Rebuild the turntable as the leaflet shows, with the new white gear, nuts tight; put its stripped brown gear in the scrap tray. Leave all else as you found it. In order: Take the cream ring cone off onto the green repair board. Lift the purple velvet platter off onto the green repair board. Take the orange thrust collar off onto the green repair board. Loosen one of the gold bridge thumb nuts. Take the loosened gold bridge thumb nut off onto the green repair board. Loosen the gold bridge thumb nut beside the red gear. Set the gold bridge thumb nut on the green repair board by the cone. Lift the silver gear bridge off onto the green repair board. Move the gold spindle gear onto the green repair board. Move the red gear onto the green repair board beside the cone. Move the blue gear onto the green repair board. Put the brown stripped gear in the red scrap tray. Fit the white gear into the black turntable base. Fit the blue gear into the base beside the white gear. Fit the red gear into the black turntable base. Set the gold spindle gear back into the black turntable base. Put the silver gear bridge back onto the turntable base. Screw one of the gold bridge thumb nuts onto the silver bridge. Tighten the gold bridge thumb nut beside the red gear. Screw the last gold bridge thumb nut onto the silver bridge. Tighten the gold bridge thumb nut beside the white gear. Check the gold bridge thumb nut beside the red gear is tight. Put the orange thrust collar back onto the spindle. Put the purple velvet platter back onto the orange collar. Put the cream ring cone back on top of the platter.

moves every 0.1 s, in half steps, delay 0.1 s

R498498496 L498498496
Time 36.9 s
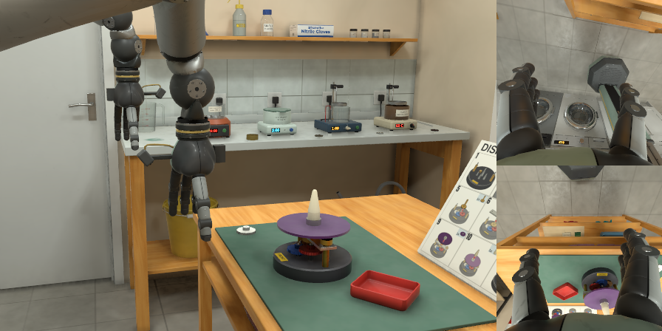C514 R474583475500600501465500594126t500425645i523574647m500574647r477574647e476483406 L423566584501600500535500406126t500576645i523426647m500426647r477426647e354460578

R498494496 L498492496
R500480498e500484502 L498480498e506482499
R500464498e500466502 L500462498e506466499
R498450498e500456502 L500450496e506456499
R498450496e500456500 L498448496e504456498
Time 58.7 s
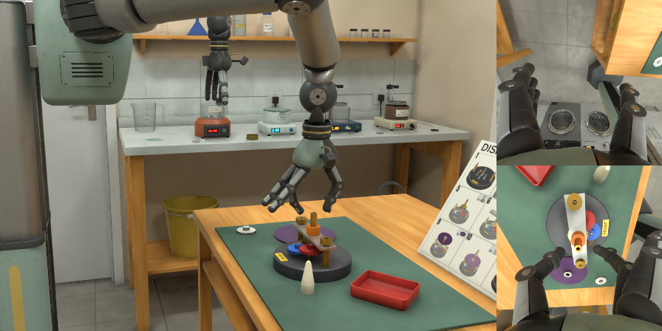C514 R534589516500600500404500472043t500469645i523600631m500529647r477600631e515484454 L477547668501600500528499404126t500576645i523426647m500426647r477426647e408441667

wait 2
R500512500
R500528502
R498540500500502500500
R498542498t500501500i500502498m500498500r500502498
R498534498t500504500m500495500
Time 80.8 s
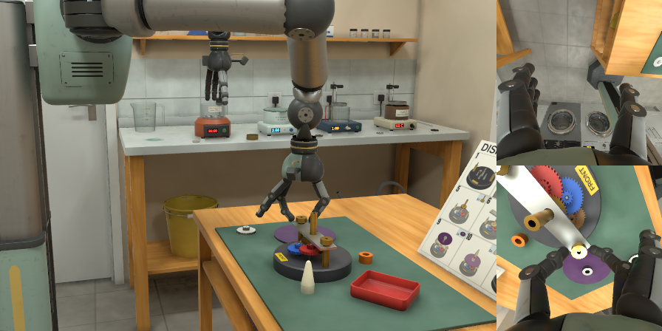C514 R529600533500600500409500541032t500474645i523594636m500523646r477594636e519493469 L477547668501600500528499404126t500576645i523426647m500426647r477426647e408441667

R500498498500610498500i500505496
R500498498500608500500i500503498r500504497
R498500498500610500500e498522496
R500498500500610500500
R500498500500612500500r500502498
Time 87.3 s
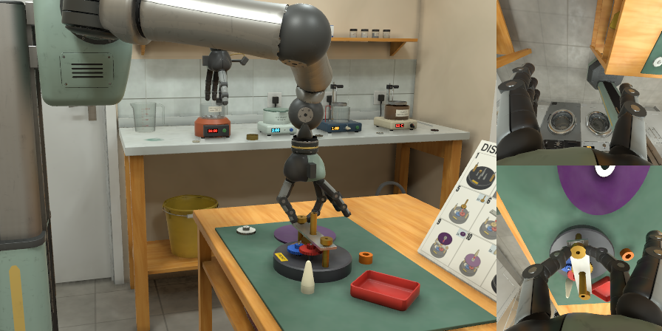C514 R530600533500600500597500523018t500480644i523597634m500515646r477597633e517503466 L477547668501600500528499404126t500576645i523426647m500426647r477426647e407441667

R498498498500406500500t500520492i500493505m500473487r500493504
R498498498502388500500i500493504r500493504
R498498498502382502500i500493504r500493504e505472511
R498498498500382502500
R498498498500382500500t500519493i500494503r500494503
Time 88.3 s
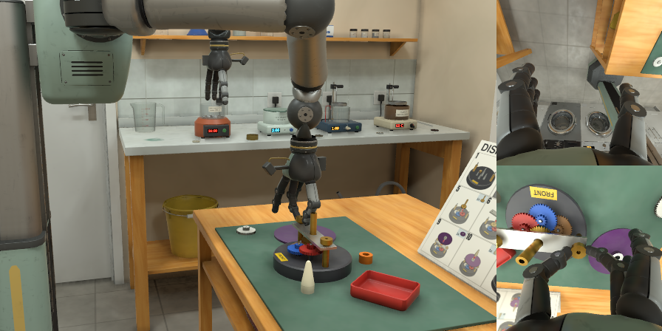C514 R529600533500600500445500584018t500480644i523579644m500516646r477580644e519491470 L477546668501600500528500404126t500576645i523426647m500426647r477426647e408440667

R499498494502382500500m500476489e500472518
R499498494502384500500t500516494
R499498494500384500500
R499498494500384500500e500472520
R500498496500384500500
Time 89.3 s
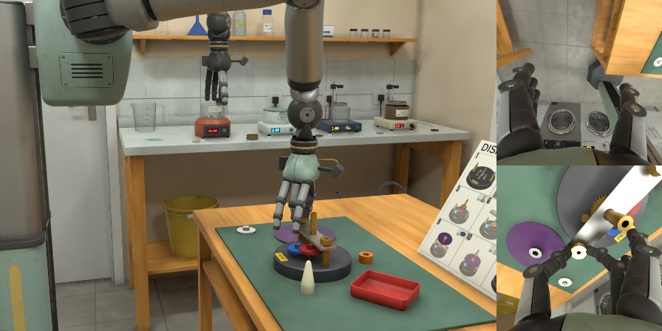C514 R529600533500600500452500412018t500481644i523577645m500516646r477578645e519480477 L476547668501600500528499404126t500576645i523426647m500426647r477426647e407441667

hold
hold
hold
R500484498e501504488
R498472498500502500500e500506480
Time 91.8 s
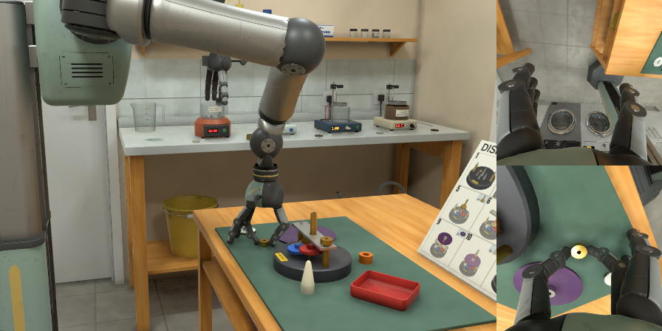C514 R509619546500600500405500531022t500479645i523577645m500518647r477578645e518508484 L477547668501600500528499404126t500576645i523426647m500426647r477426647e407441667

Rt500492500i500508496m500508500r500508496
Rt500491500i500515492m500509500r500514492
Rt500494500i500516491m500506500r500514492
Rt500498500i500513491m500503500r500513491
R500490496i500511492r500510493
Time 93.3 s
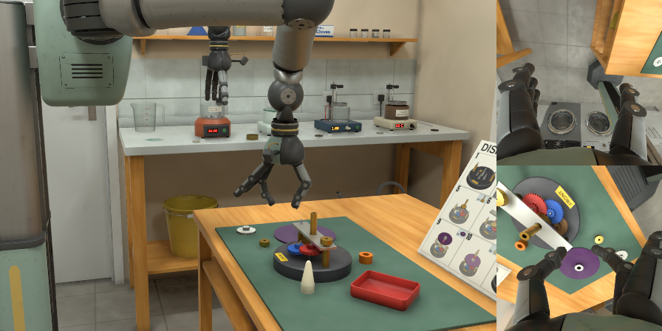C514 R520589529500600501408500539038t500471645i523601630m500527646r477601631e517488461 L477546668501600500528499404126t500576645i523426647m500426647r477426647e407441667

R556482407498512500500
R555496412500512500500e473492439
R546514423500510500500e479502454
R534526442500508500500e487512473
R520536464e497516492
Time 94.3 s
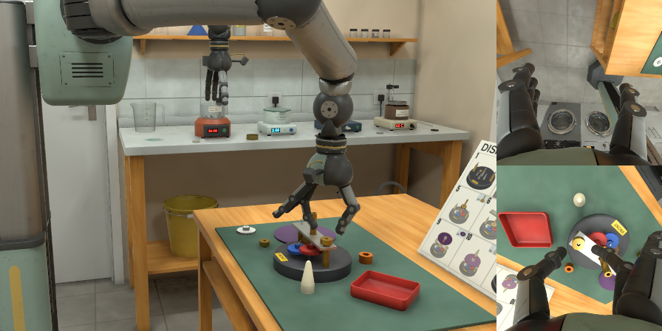C514 R539594500499600500414499551038t500471645i523601631m500527646r477600631e510489441 L477547668501600500528499404126t500576645i523426647m500426647r477426647e407441667

hold
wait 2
R498498500
hold
R496498500
hold
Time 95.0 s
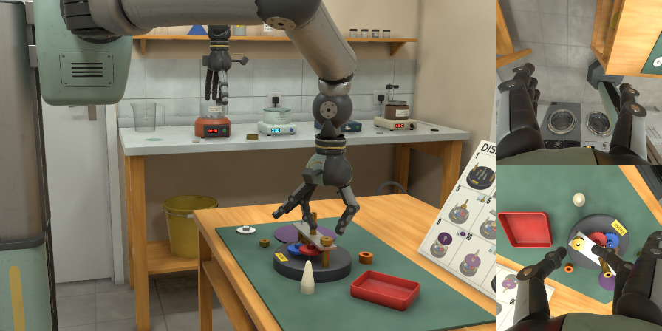C514 R538594500499600500414500551038t500471645i523601631m500527646r477600631e510490441 L477546668501600500528499404126t500576645i523426647m500426647r477426647e408441667

R498500500
hold
hold
R500512498502502498500
R502526498t500501500i500502498m500499500r500502498
R500530496t500505500m500495500e505510510
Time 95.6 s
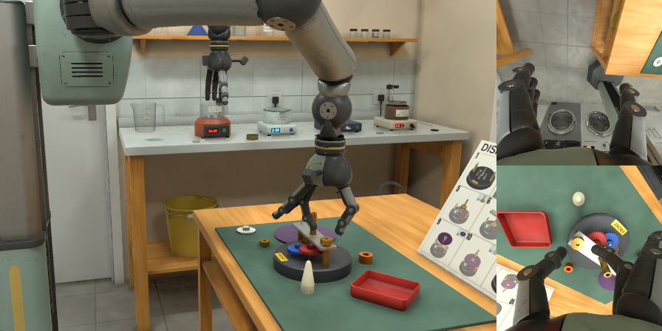C514 R538595501500600500414500551038t500471645i523601631m500527646r477600631e510490441 L477546668501600500528499404126t500576645i523426647m500426647r477426647e408441667

R498522498t500508500m500492500
R498512500t500511500i500502498m500490500
R498504498500500500500t500506499i500501499m500492498r500502498
R498498498t500513495i500499501m500481492r500499500
Rt500520491i500496503m500471485r500497503
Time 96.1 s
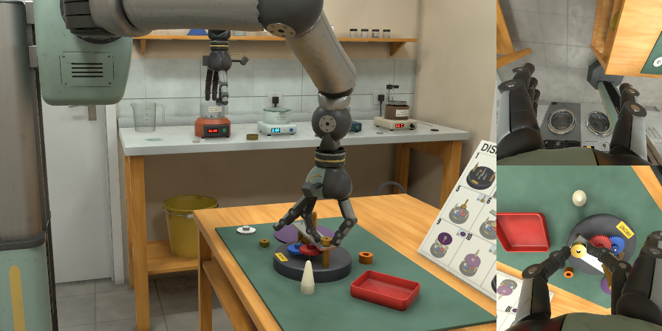C514 R539600501500600500414500551023t500478645i523600631m500519647r477600632e510492442 L477546668501600500528500404126t500576645i523426647m500426647r477426647e408441667

Rt500521490i500494505m500470484r500495504
Rt500522490i500493505m500469484r500495504
R496498498500498500500i500493505r500495504
R498496498500486500500t500521491i500494504r500496503
R498496498500472500500i500494504r500497502
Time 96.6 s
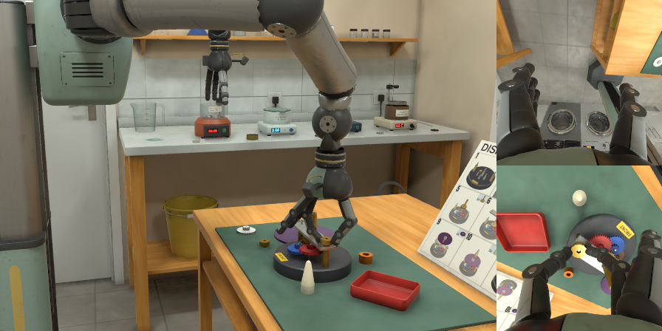C514 R539601501500600500414500551019t500480644i523592638m500517645r477592638e510492443 L477546668501600500528500404126t500576645i523426647m500426647r477426647e407441667

R498498498500454500500
R498496498500436500500i500496503
R498496498500418500500r500499501
R500498498500404500500i500499500r500498501e507478511
R500496498502398500500i500503498r500499501
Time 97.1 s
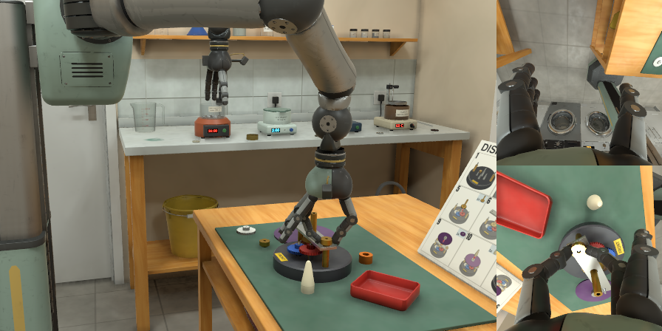C514 R539601501500600500400500503019t500480644i523586642m500517645r477589640e511491443 L477546668501600500528499404126t500576645i523426647m500426647r477426647e407441667

R500496496502398500500e500500502
R500498496500394500500
R502498498500394500500e502504504
R502498498502394500500
R502496498502398500500
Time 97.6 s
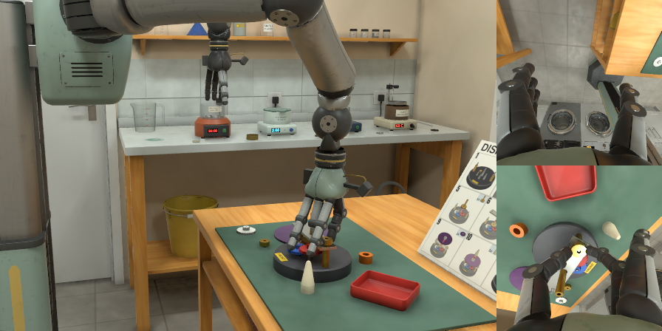C514 R539601500500600500442500419019t500481644i523587641m500517645r477587642e511489445 L477547668501600500528499404126t500576645i523426647m500426647r477426647e407441667

R502498498502396500500e503496506
R502498498502396500500e500506500
R502498500502396498500
R502498500500394498500t500516494i500501499m500476490
R502498500500394500500t500505498m500491497r500501500
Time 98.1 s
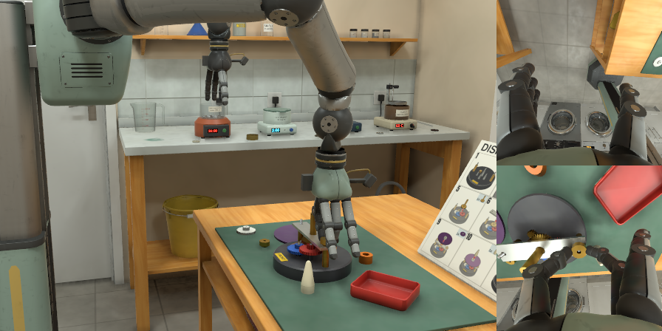C514 R539601500500600500534501406019t500481644i523587641m500517645r477587641e511488444 L477547668501600500528499404126t500576645i523426647m500426647r477426647e408441667

R502498500502406500500t500499500i500501500m500500501
R502498502502442500500m500501500
R502498502500490500500
R500498500500548500500t500500499m500501499r500499501
R498498496500596500500t500498499i500499501m500503499r500498501e497516492
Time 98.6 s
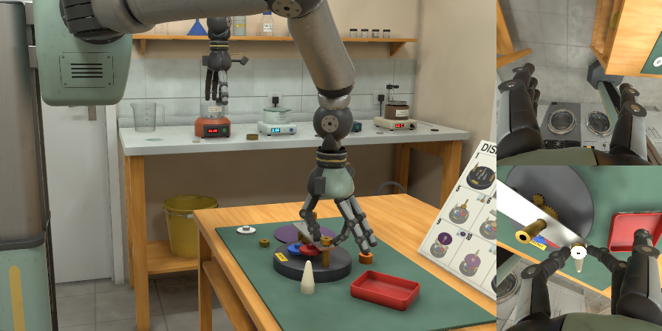C514 R539600501500600500583500445023t500478644i523586642m500519646r477587641e512485446 L477546668501600500528500404126t500576645i523426647m500426647r477426647e408441667

R496500496500614500500r500499501
R496500498500616498500t500498500i500499501m500502500
R498498496498616498500i500506496m500502501r500506496
R496498498500616500500t500499501i500511492m500502501r500508494e500514496
R498500500500618500500t500498501i500508494m500503501r500512491
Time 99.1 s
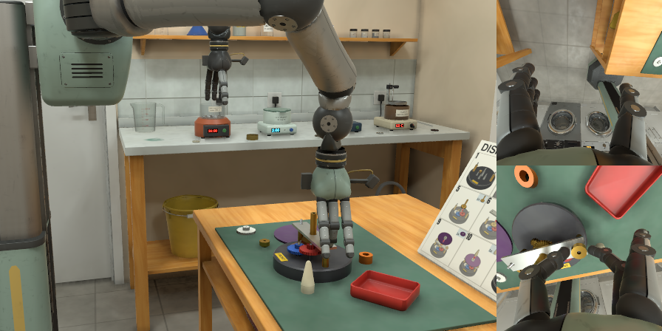C514 R539600500500600500497500400028t500476644i523587641m500521645r477588641e511490443 L477546668501600500528500404126t500576645i523426647m500426647r477426647e407441667

R498500498500618500500i500510492
R496498498500618500500i500508493r500508494
R496498500500616500500i500508493r500504496
R496498500498618500500i500507494r500504496e500514502
R498498500498618500500t500501500m500499500r500504496
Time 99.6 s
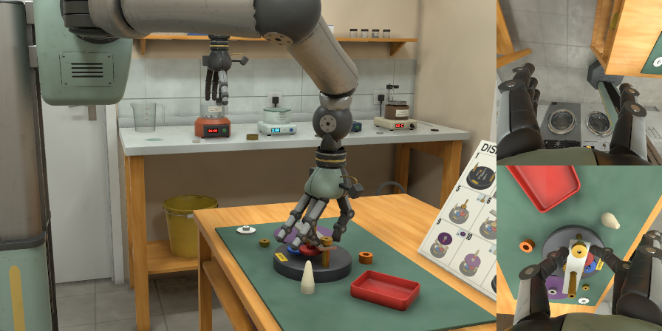C514 R539600500500600501409500458032t500475644i523597634m500524646r477598633e509495441 L477546668501600500528499404126t500576645i523426647m500426647r477426647e408441667

R498498502500616498500t500504500m500496500
R498500500500610498500
R498500498500568500500t500504500m500496500
R498500498500524502500t500504500m500496500
R498498498500504500500t500499500m500496500
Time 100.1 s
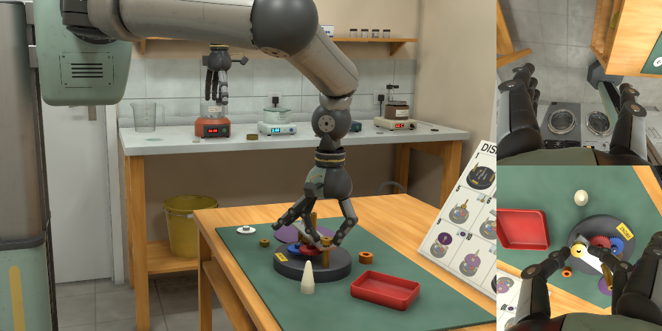C514 R539600501500600501413500550025t500478644i523603629m500520646r477598633e509499440 L477546668501600500528499404126t500576645i523426647m500426647r477426647e407441667

Rt500503499m500494498
Rt500511496i500497503m500484493r500502499
Rt500519493i500494505m500474488r500498501
Rt500520492i500492506m500473487r500495504
R498498496t500520492i500494505m500472486r500494505
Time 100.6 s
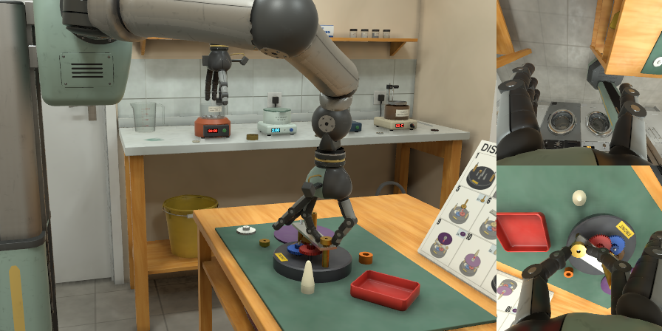C514 R539601501500600501414500552020t500480644i523600631m500517645r477598633e509499440 L477546668501600500528499404126t500576645i523426647m500426647r477426647e407441667

Rt500522490i500494505m500469484r500493505
Rt500521491i500493505
Ri500494504
Rr500495503
Ri500496502r500495503
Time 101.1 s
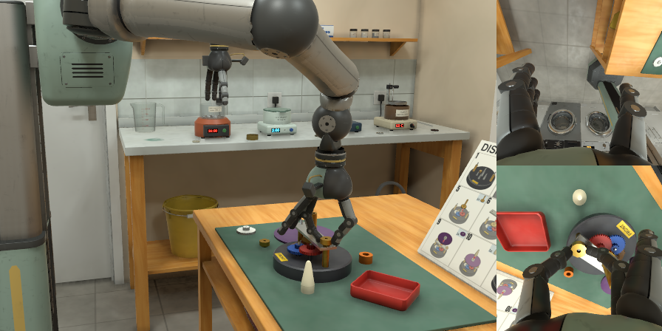C514 R539601501500600501414500551018t500481644i523589640m500517645r477589640e509499440 L477547668501600500528499404126t500576645i523426647m500426647r477426647e407441667

R497498494500474500500i500495503r500495503e505492508
R497498494500426500500
R497498494500394500500i500495502r500497501
R497498492500384500500e507482509
R499498492500382500500i500497501r500497501
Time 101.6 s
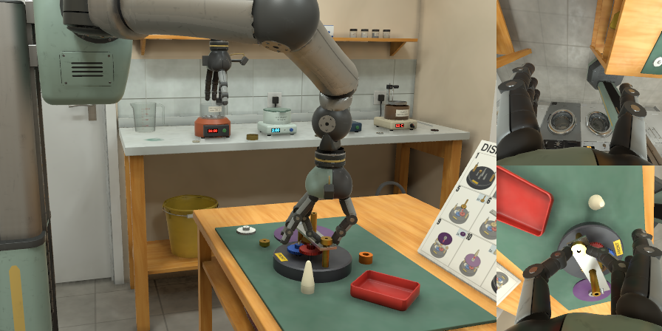C514 R539601501500600501400500497018t500481644i523582643m500517645r477583643e509497441 L476547668501600500528499404126t500576645i523426647m500426647r477426647e407441667

R501498494500382500500i500496502r500496502
R501498494500382500500
R500498496502384500500e507482509
R500498496502382500500
R502498496500382500500
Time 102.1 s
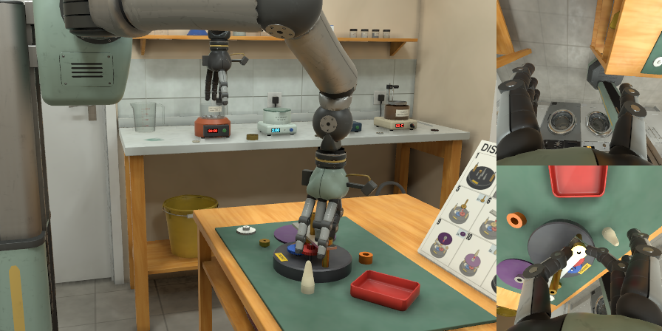C514 R539600500500600501458500409018t500481644i523578645m500516645r477579645e510493442 L477547668501600500528499404126t500576645i523426647m500426647r477426647e408441667

R502498498500382500500
R502498498502384500500e507474513
R502498498502382500500t500511496m500484494
R502498498502382500500t500501500m500499500
R502498498502410500500t500499500m500501500
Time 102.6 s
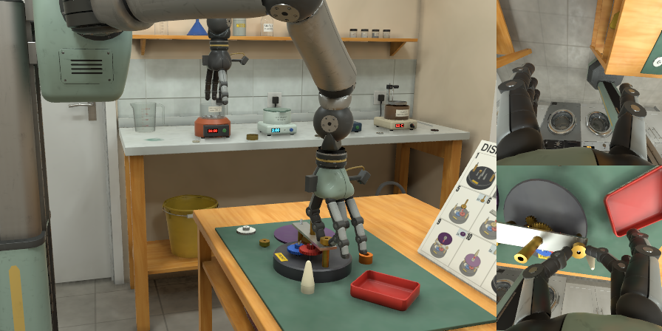C514 R539600500500600500562500421018t500480644i523578645m500516645r477578645e512487445 L477546668501600500528500404126t500576645i523426647m500426647r477426647e408440667

R500500498500458498500
R498500498500518498500t500500499m500501500
R498498496500574500500m500501500
R498500496500606500500t500497499m500504500
R500500498500614500500m500504500
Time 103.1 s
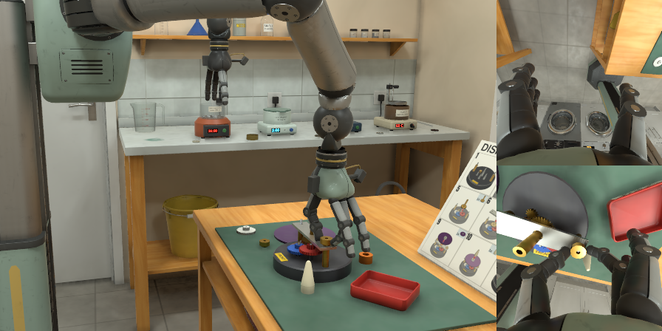C514 R539600500500600500556500417024t500477644i523578645m500518646r477578645e512487445 L477546668501600500528499404126t500576645i523426647m500426647r477426647e408440667

R498498498500614500500t500498500e499516494
R496498498500614498500i500507496m500502500r500507496
R496498498498616498500i500514492m500502501r500514492
R496498500500618500500t500499501i500516490m500502501r500516490
R498500500500614500500i500513491r500513491
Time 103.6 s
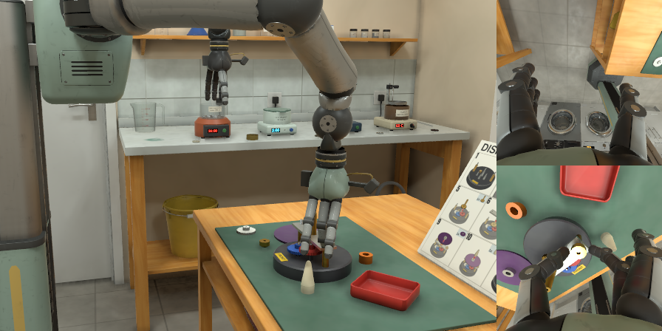C514 R539600500500600500452500412030t500475644i523586641m500523646r477587640e510492442 L477546668501600500528499404126t500576645i523426647m500426647r477426647e408441667

R498500498500616500500i500510493m500501500r500511492e500514500
R498498500500618500500i500507495m500501500
R496498500500616500500i500505497r500506496
R496498500498614500500t500503500i500505496m500496500
R498498500498614500500t500505500m500495500e500514504
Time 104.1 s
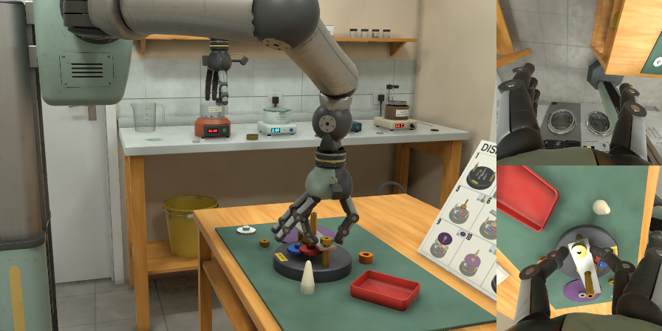C514 R539600500500600501400500503032t500474645i523601631m500524647r477602630e509497440 L477546668501600500528500404126t500576645i523426647m500426647r477426647e407441667

R498498500500588500500t500505500i500501499m500495500
R500500498500542500500t500505500m500495500
Rt500503500m500498500r500502498
Rt500507498i500501499m500490497r500501499
Rt500514494i500498502m500477490r500498501
R498498498500474498500t500520491i500494505m500469484r500495504
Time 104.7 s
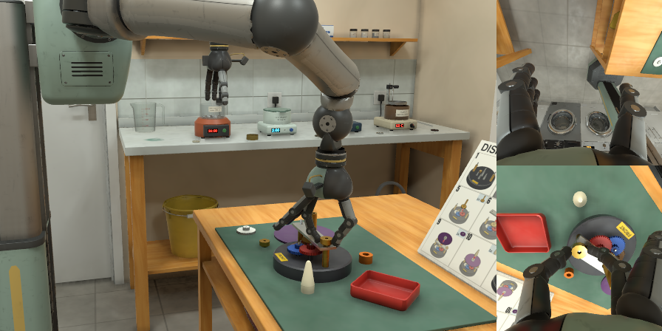C514 R539600500500600500414500551021t500480645i523601631m500518647r477600631e509499440 L477546668501600500528500404126t500576645i523426647m500426647r477426647e408441667

R498498498500428500500t500518492i500493506m500472486r500493505
R498498498502394500500i500492506r500495504e507484509
R500498498502384500500m500473487r500497502
R500496496500384500500t500517493i500496503
R500496496500384500500r500499500
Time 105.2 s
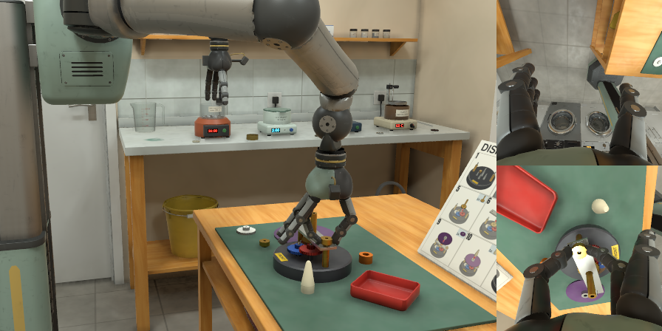C514 R539601500500600500401500486018t500482644i523590639m500517646r477590639e509496441 L477546668501600500528500404126t500576645i523426647m500426647r477426647e408441667

R500498498502384500500r500497501e505480508
R500498498502382500500r500496503
R500496496500384500500r500494504
R500498496500386500500
R502498498502384500500i500499500r500500499e505482511
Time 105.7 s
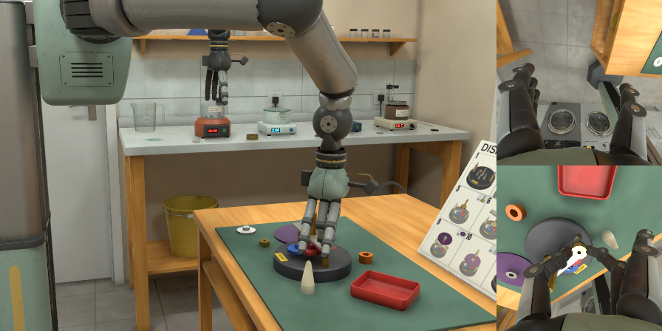C514 R539601500500600500468500405018t500481644i523589640m500517646r477586642e510492443 L476546668501600500528499404126t500576645i523426647m500426647r477426647e407441667

R502498498502382500500m500474488r500502499
R500498498500382500500t500509497m500486495r500502499
R502498498500382500500t500501500i500502499m500499500r500499501e508476519
R502498498502412500500t500499500m500501500
hold
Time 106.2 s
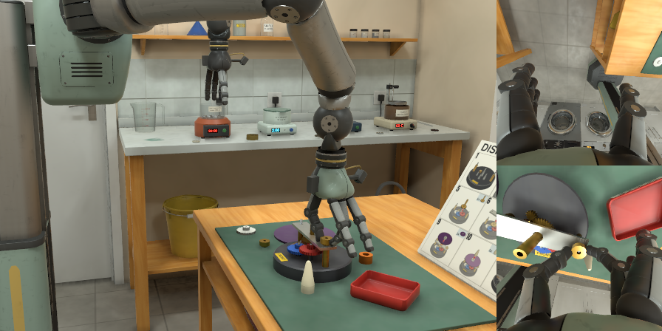C514 R539600500500600500570500428019t500480645i523589640m500517646r477585642e512486446 L476546668501600500528499404126t500576645i523426647m500426647r477426647e408441667

R500500496500520500500t500500499m500501499
R498500496500574500500m500501500
R498498496500604498500t500497499m500505500r500501499
R498498496500614498500t500496500i500506495m500506501r500507495
R498500498500618500500t500495500i500508494r500508494e497516494
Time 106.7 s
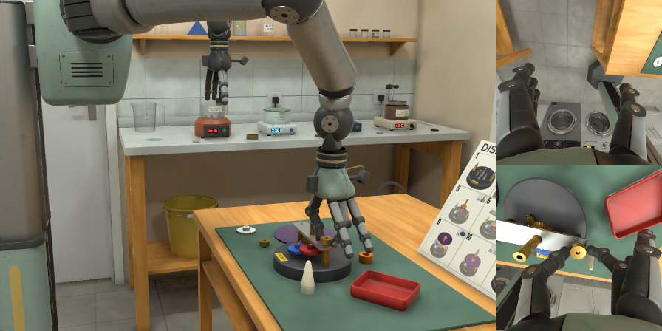C514 R539600500500600501547500412025t500477645i523590639m500519646r477584643e511488444 L477546668501600500528499404126t500576645i523426647m500426647r477426647e408441667

R496500500500616500500t500497500i500508494r500514490
R496498500498614500500t500499500i500508494r500512491
R496498498498616500500i500505495m500501500r500510492
R498498498500616500500
R496500498500616500500i500504497r500503497
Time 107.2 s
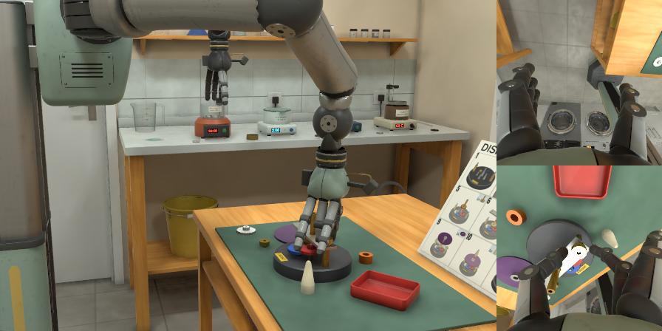C514 R539600500500600500443500418033t500473645i523600632m500524647r477599632e510493442 L477546668501600500528499404126t500576645i523426647m500426647r477426647e407441667

R496500500500616500500e500516502
R498498500500616498500
R498498500498616498500t500503500m500496500
R496500500498616500500t500506500m500495500
R498498500500590500500t500504500m500495500e500510502
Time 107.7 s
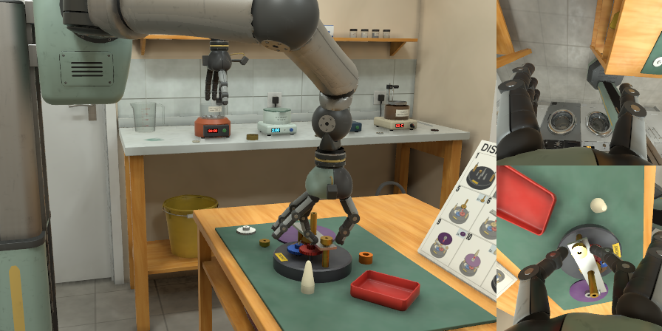C514 R539600500500600500401500513033t500474645i523603629m500524647r477602629e509498440 L477546668501600500528500404126t500576645i523426647m500426647r477426647e408441667

R498498498500542500500t500504500m500495500
R500498498500512500500t500504500m500496500
Rm500499500
Rt500501500
R498498500500472500500t500507497i500497503m500485494r500499502
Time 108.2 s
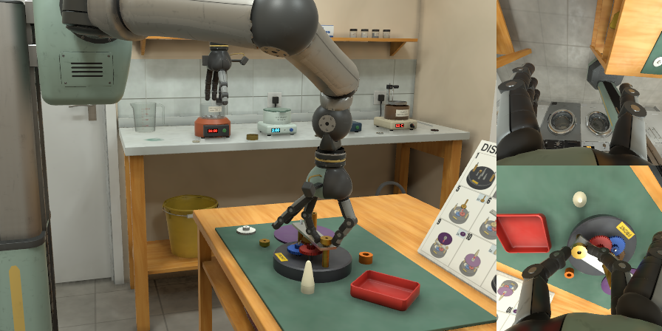C514 R539600500500600500415500552023t500479645i523603629m500519647r477602629e509499440 L477546668501600500528499404126t500576645i523426647m500426647r477426647e408441667

R498498498502426500500t500515494i500494505m500472487r500496503
R498498498502394500500t500521491i500494505m500466482r500494505e505486506
R500498498500386500500i500494505r500494505
R500498498500384500500t500521491i500494505r500494505
R500498498502382500500t500520491i500494505m500469484r500493505e507482509
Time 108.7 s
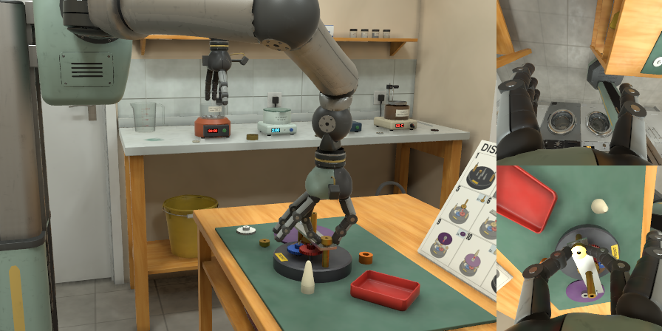C514 R539601500500600500401500486018t500481644i523597634m500517646r477597633e509496441 L477546668501600500528500404126t500576645i523426647m500426647r477426647e408441667

R500498498502384500500t500519492i500493505r500493505
R500498498500382500500m500470485r500493504
R500498498500382500500r500493504
R502498498502384500500i500497501r500493504e507478509
R502498498502384500500t500518492i500497502r500493504
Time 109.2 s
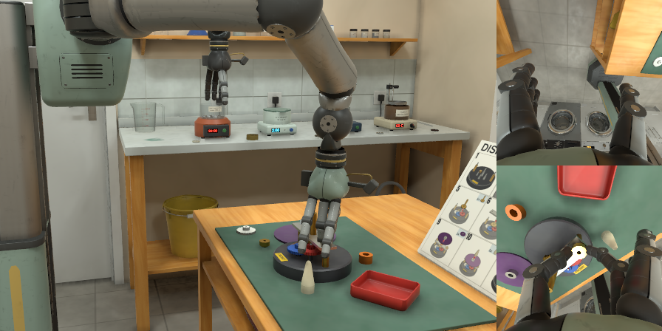C514 R539601500500600500468500405018t500481644i523589640m500517646r477587640e510492443 L477546668501600500528500404126t500576645i523426647m500426647r477426647e407441667

R502498498500384500500i500496502r500493504
R500498498500382500500t500510497i500499501m500484494r500498501
R500498498502382500500t500501500i500502499m500501500r500504498e506476515
R500498498502412500500t500500499
R500500498500460500500t500500499i500501499m500501500
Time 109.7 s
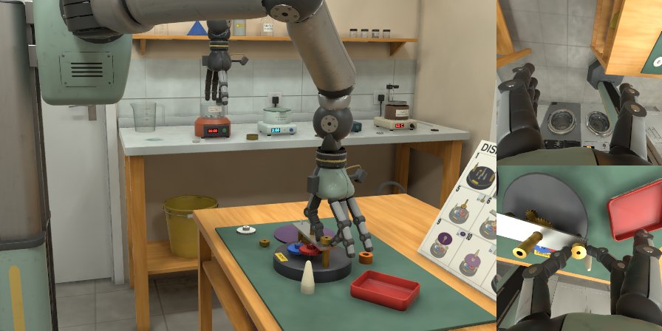C514 R539600500500600500571500429020t500479645i523587641m500517646r477581644e512486445 L477547668501600500528499404126t500576645i523426647m500426647r477426647e408441667

R500500498500518500500
R498500496500574500500t500500499m500501500
R498500496500606500500t500497500m500504500
R498498496500614500500t500496500
R498498498500616498500
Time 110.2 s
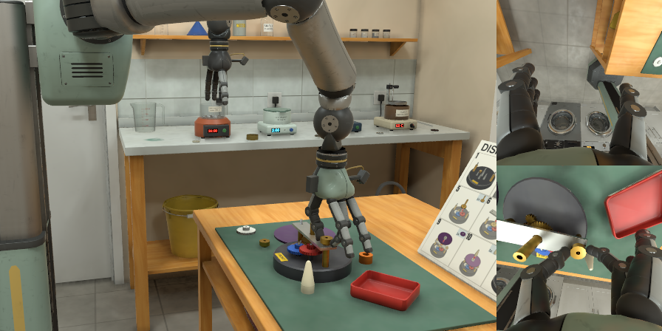C514 R539600500500600500547501412025t500477644i523587641m500519646r477585642e511488444 L477546668501600500528499404126t500576645i523426647m500426647r477426647e408441667

R496500498498616498500
R496500498498614500500i500507495m500502500r500508495e500516500
R498498498500616500500t500500501i500511492m500502500r500512492
R496498500500614500500i500512491m500502500r500513491
R496498500500616500500i500509493r500510492
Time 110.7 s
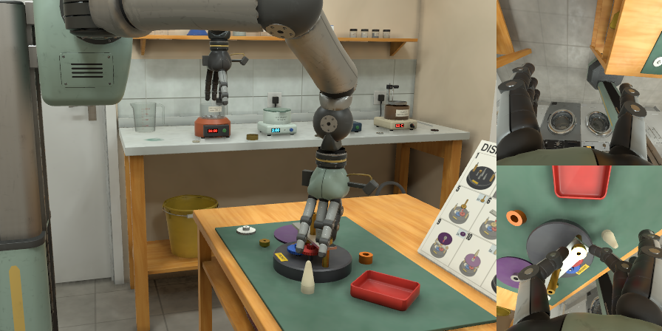C514 R539600500500600500443500418032t500474644i523593637m500523647r477591638e510493442 L477547668501600500528499404126t500576645i523426647m500426647r477426647e407441667

R496500500500618500500r500507495e500516502
R498498500500616498500
R498498500500614498500t500504500i500502498m500497500r500503498
R498500500500616500500t500505500m500495500
R498498500500588500500t500505500i500501499
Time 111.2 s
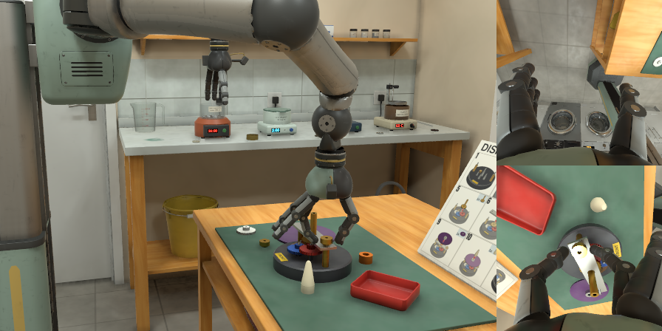C514 R539600500500600501401500513031t500475645i523602630m500524647r477602629e509498440 L477546668501600500528500404126t500576645i523426647m500426647r477426647e408441667

R498498498500542500500t500505500m500495500e505500508
Rt500501500m500499500
Rt500509497i500497502m500487495r500499500
R498500500500500500500t500516493i500494505m500474488r500497503
Rt500522490i500494505m500467483r500494505
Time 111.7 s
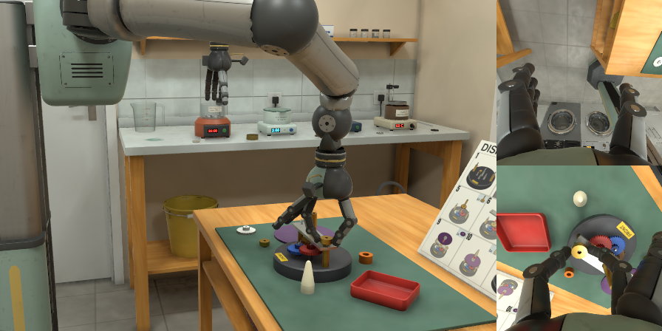C514 R539600500500600500414500551022t500479645i523602629m500519647r477601631e509499440 L477546668501600500528499404126t500576645i523426647m500426647r477426647e407441667

R498498498i500494505r500493505
R498498498500474500500t500522490i500494505m500468484r500493505
R498498498500426500500i500493505r500493505
R498496498500394500500i500493504r500493504
R498496496500386500500i500493504r500494504
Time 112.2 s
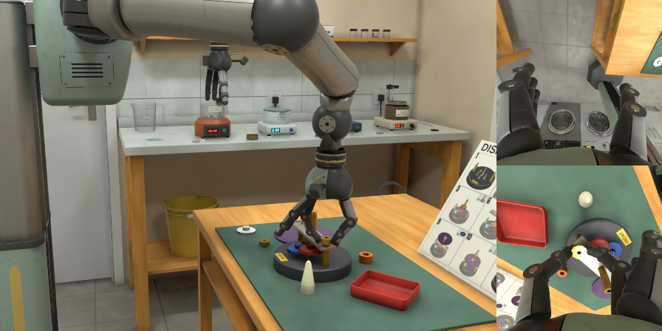C514 R539601500500600500404500528019t500481644i523593637m500517646r477591638e509498440 L477546668501600500528500404126t500576645i523426647m500426647r477426647e407441667

R500498496500384500500i500493504r500495503e505482508
R500498496502384500500i500493504r500495502
R500498496502384500500i500493504r500497501
R500498496500384500500i500493503r500497501e505480510
R500498496500382500500r500496502
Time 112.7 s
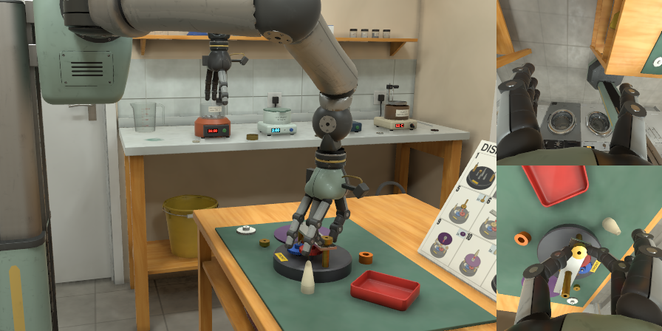C514 R539601500500600501431501428018t500481644i523582643m500517646r477582643e510494441 L476547668501600500528499404126t500576645i523426647m500426647r477426647e408441667

R502498496500384500500
R502498498500384500500
R502498498502382500500e507474513
R502498498502382500500t500511496m500483494
R502498498500384500500t500501500m500500501r500501500
